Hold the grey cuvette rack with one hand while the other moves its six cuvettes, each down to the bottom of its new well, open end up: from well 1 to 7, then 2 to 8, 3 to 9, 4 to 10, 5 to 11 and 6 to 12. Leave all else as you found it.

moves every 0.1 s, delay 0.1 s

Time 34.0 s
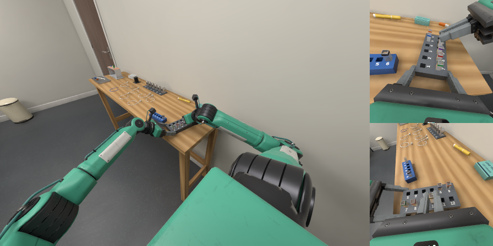C539 R499608400452559566581500559012e607607334 L479621390569553550559499420080e415592273

R500503499
R500503499
R500504499
R500506499
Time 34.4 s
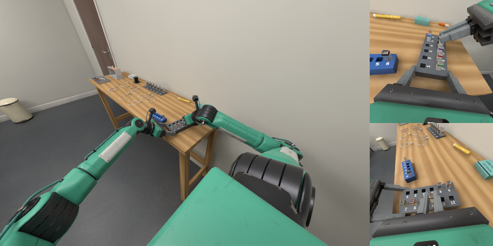C539 R499609400452558566581500559012e607608333 L479621390569553550559499420080e415592273

R500509499
R500511499
R500500500500500500500 L500500499
R500500500499500499500
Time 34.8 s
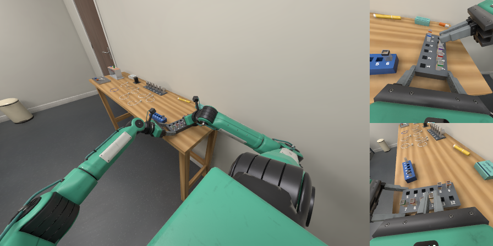C538 R499609401451557567581499559012e607610332 L479621390569552550560499420080e415592273

hold
hold
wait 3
R500500498499500499500
R500502498
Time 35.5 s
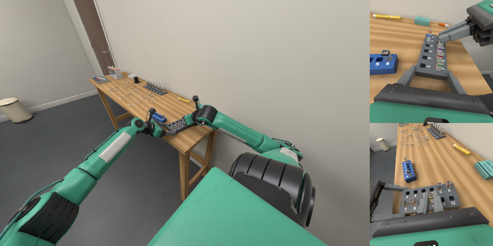C539 R499609401452557566581499559012e607609332 L479621390569552550559499419080e415592273

R500505498
R501507499
R501504499
R501503499
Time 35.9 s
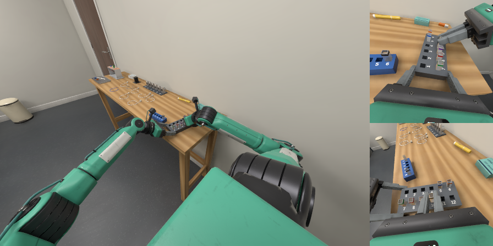C539 R499611401452558566581499559012e607610332 L479621390569552550559499419080e415592273

R500503499
R500504499
R500504498
R500504498
